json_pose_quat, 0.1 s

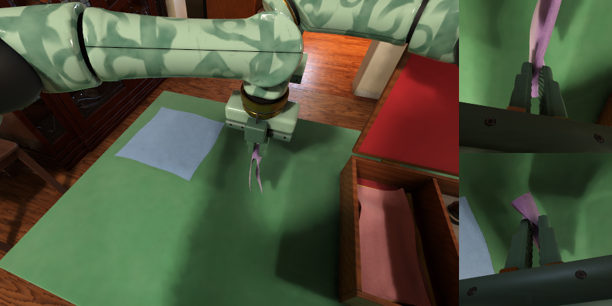R 647 -167 162, 12 -6 -99, -42 -91 0, 9. L 478 -93 164, 13 -5 -99, -42 -91 -1, 10. Base. Head -6 49. Camera 188 -8 488, 66 -6 -75, -10 -100 0
{"right": {"position": [0.647, -0.167, 0.162], "rotation": [0.017, 0.974, -0.215, 0.066], "gripper": 0.009}, "left": {"position": [0.478, -0.093, 0.164], "rotation": [0.008, 0.974, -0.215, 0.069], "gripper": 0.010}, "base": [0.000, 0.000, 0.000], "head": [-0.098, 0.850]}

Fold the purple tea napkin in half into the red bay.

{"right": {"position": [0.634, -0.153, 0.188], "rotation": [0.014, 0.975, -0.215, 0.048], "gripper": 0.005}, "left": {"position": [0.465, -0.078, 0.191], "rotation": [0.006, 0.975, -0.215, 0.051], "gripper": 0.006}}
